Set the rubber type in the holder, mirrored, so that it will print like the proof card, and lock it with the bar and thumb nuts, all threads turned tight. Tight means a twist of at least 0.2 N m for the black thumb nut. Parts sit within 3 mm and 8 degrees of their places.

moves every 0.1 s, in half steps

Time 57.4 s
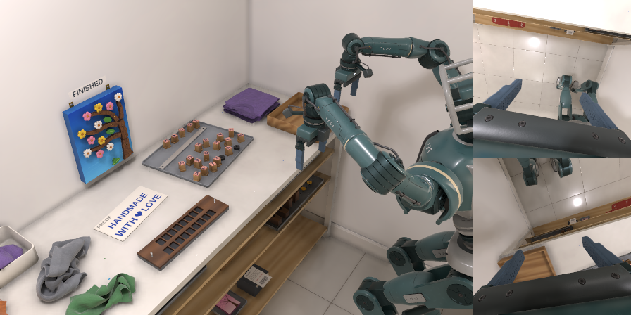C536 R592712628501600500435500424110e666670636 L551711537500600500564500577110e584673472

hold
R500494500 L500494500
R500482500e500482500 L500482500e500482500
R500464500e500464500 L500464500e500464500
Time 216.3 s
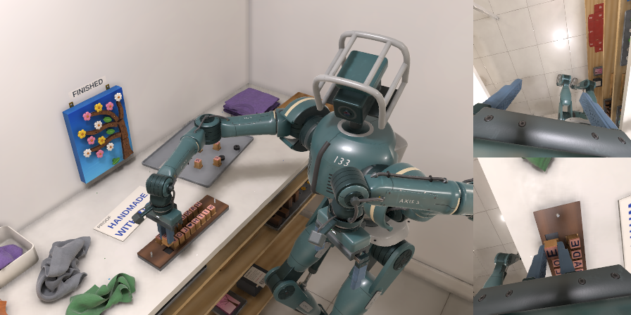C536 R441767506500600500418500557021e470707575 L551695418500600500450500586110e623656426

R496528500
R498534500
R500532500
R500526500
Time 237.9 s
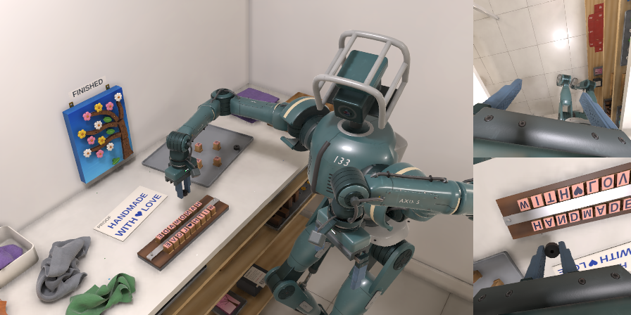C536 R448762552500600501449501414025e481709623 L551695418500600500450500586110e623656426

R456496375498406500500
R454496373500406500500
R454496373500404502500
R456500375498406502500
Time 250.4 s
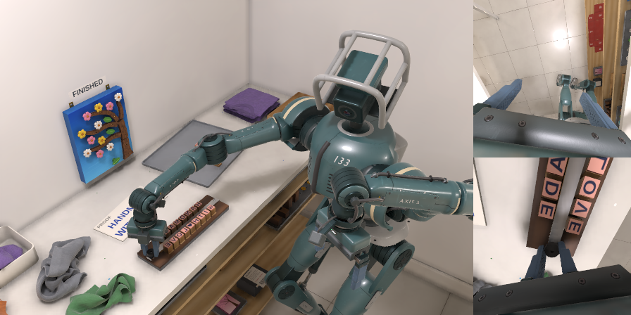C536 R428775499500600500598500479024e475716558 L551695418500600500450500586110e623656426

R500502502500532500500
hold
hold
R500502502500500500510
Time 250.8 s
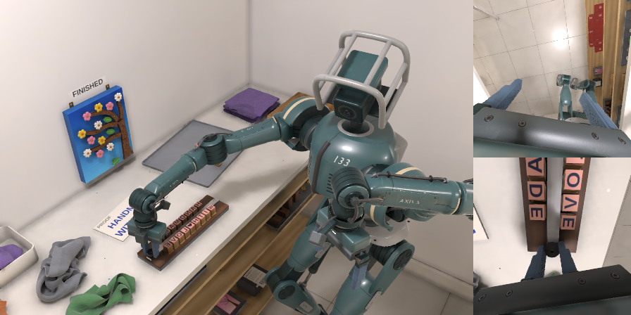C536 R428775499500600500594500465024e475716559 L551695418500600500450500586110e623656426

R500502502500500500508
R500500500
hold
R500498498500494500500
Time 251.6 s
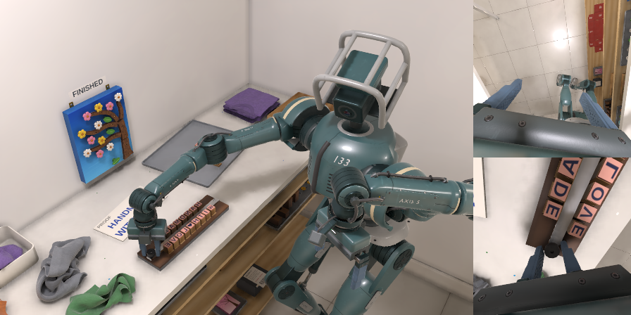C536 R428775499500600500600500499032e475716559 L551695418500600500450500586110e623656426

R500500500502380500500
R498500500500378500500
R500498498500380500500
R500500500500378500500
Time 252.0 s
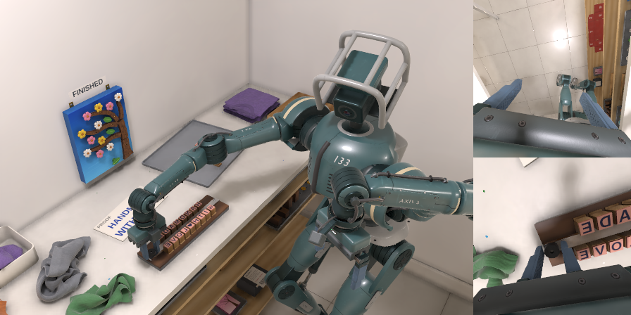C536 R428776499500600500557500582032e475715558 L551695418500600500450500586110e623656426

R500500500500378500500
R500500500500378500500
R500498498500378502500
R500500498500378500500
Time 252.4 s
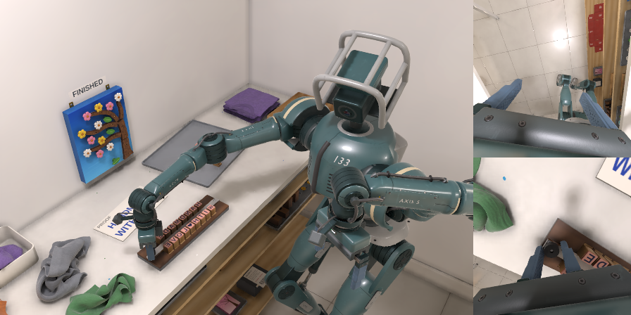C536 R428775499500600500472500596032e475715558 L551695418500600500450500586110e623656426

R500500500500380500500
R500500500500378500500
R500500502500378500500
R500500500500378500500
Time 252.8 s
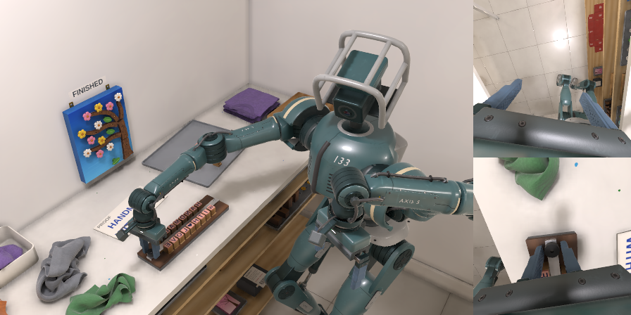C536 R428775499500600500408500540032e475714558 L551695418500600500450500586110e623656426

R500500500500378500500
R500500500500380500500
R500500500500378500500
R500500500500378500500
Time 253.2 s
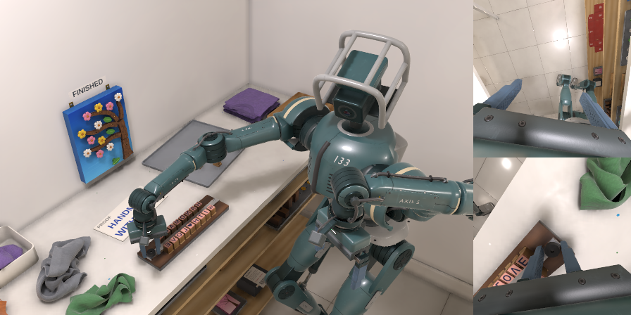C536 R428775499500600500411500454032e475714558 L551695418500600500450500586110e623656426

R500500500500378500500
R500500500500378500500
R500500500500378500500
R500500500500382500500
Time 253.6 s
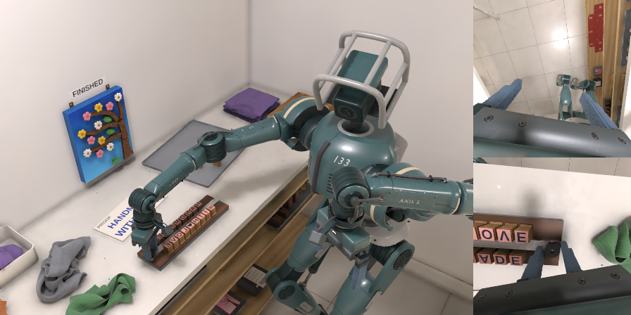C536 R428775499500600500480500402032e475714558 L551695418500600500450500586110e623656426

R500500500500394500500
R500500500500412500481
R500500500500448500500
R500500500500480500500
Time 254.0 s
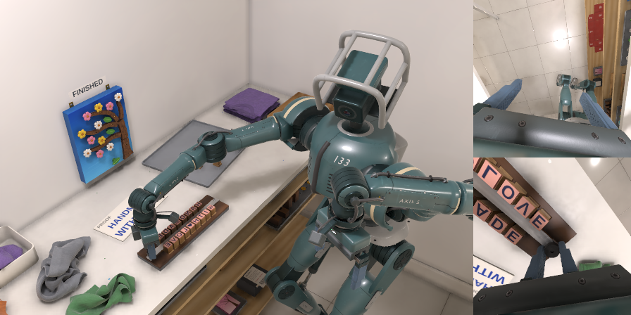C536 R428775499500600500540500409025e474714558 L551695418500600500450500586110e623656426

hold
R500500500500506500500
R500500500500536500500
R500500500500568500500
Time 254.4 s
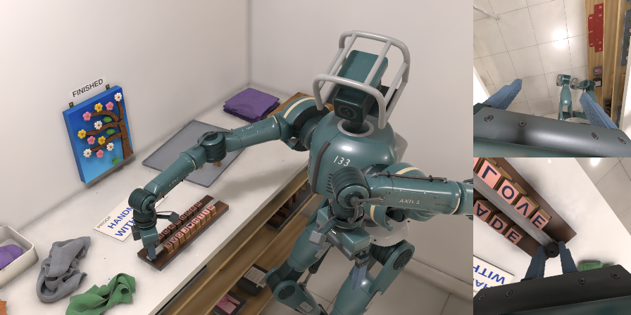C536 R428775499500600500538500408025e475714558 L551695418500600500450500586110e623656426

R500500500500596500500
R500500500500614500500
R500500500500620500500
R500500502500622500500
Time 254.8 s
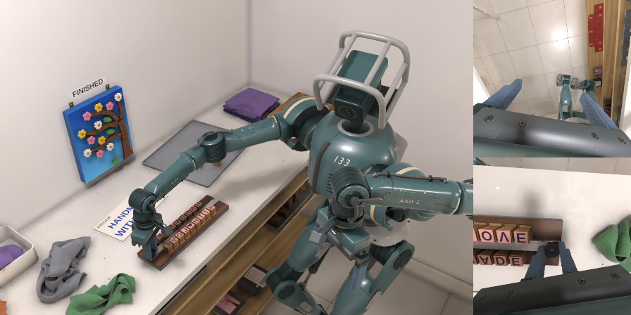C536 R428775499500600500458500409025e475714558 L551695418500600500450500586110e623656426

R500500502500622500500
R500500502500622500500
R500500502500622500500
R500500502500622500500
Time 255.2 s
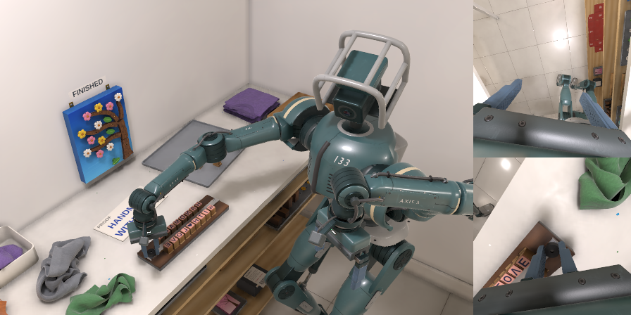C536 R428776499500600500403500476025e474714558 L551695418500600500450500586110e623656426

R500500502500622500500
R500500502500622500500
R500500502500622500500
R500500502500622500500
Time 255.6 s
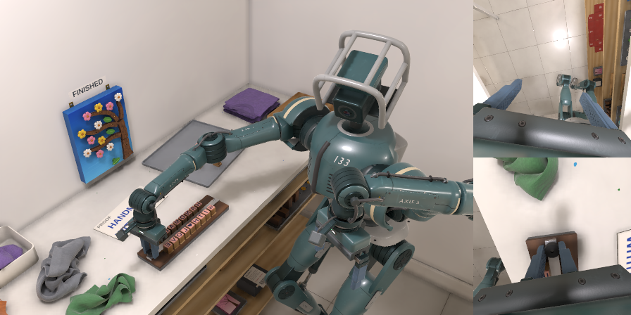C536 R428776499500600500420500560025e475714558 L551695418500600500450500586110e623656426

R500500502500622500500
R500500502500622500500
R500500502500622500500e502510502
R500500502498624500500
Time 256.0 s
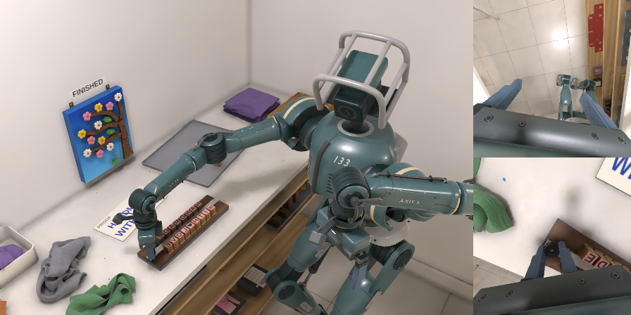C536 R428776499500600500484500599025e475715558 L551695418500600500450500586110e623656426

R500500500498622500500
R500500500500622500500
R500500500500622500500
R500502500500622500500
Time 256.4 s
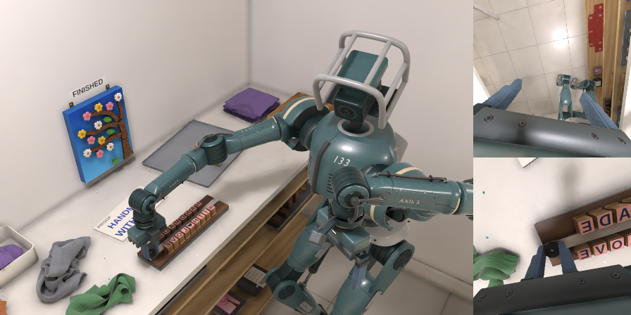C536 R428776499500600500575500566025e475716558 L551695418500600500450500586110e623656426

R500502500500622500500
R500502500500618500500
R500502500500606500500
R500502500500588500500
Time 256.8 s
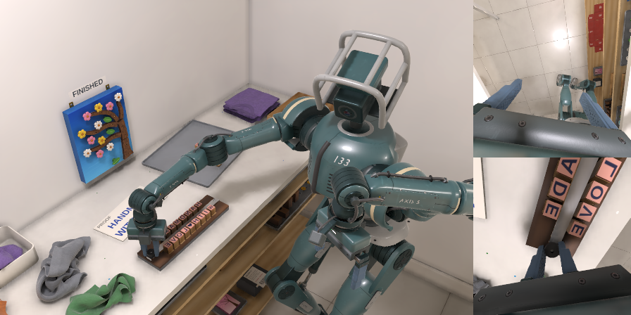C536 R428776499500600500599500488025e475717558 L551695418500600500450500586110e623656426

R500500500500554500500
hold
hold
hold
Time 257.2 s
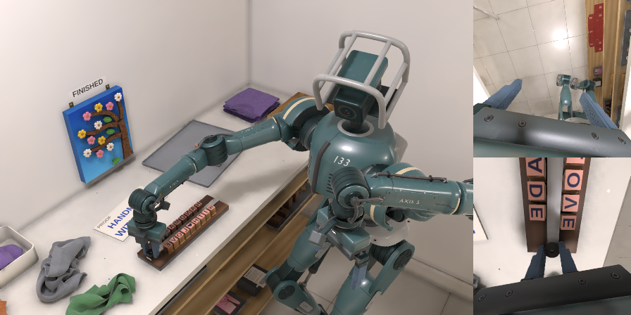C536 R428776499500600500594500465025e475717558 L551695418500600500450500586110e623656426

R500500500500500500510
R500500500500500500508
hold
hold
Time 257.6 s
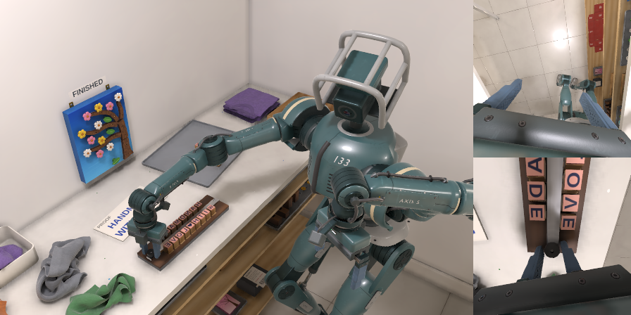C536 R428776499500600500594500465033e475717558 L551695418500600500450500586110e623656426

R500500500500480500500
R500500500500448500500
R500500500500416500500
R500500500500394500500
